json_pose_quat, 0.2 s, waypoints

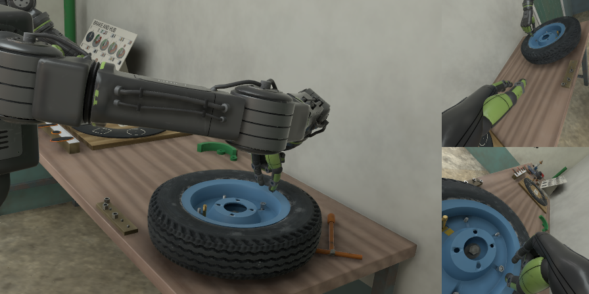R 590 -199 128, 11 -2 -99, 16 99 -1, 10, tips 15 29 124, 15 65 126, 7 43 74, -10 40 66, -22 39 59. L 415 337 251, -1 -1 -100, -71 71 0, 32, tips 68 -88 86, 32 -130 110, 5 -139 115, -21 -130 111, -46 -110 96. Base. Camera -275 -885 607, 68 65 -34, 71 -70 7
{"right": {"position": [0.590, -0.199, 0.128], "rotation": [0.055, 0.080, 0.995, -0.008], "gripper": 0.010, "thumb": [0.015, 0.029, 0.124], "index": [0.015, 0.065, 0.126], "middle": [0.007, 0.043, 0.074], "ring": [-0.010, 0.040, 0.066], "little": [-0.022, 0.039, 0.059]}, "left": {"position": [0.415, 0.337, 0.251], "rotation": [0.007, 0.383, -0.924, 0.004], "gripper": 0.032, "thumb": [0.068, -0.088, 0.086], "index": [0.032, -0.130, 0.110], "middle": [0.005, -0.139, 0.115], "ring": [-0.021, -0.130, 0.111], "little": [-0.046, -0.110, 0.096]}, "base": [0.000, 0.000, 0.000]}

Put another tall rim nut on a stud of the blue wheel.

{"right": {"position": [0.585, -0.191, 0.149], "rotation": [0.051, 0.080, 0.995, -0.006], "gripper": 0.011, "index": [0.015, 0.065, 0.125], "middle": [0.007, 0.043, 0.073], "ring": [-0.010, 0.040, 0.065], "little": [-0.021, 0.039, 0.059]}, "left": {"position": [0.415, 0.337, 0.252], "rotation": [0.006, 0.383, -0.924, 0.004], "thumb": [0.069, -0.087, 0.086], "index": [0.032, -0.130, 0.109], "middle": [0.006, -0.139, 0.116], "little": [-0.046, -0.111, 0.095]}}
